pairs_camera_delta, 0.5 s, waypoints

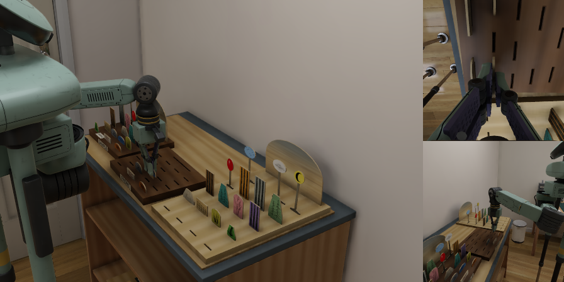R -182 79 1469, 0 91 41, 86 -21 47, 3. Base. Camera 784, 1 -91 -42

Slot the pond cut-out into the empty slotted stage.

position x=-20 y=+4 z=+40 rotation rx=+0.4 ry=+0.3 rz=+0.6 grip=-3 | base forward=-1 left=+0 turn_left=+0.0
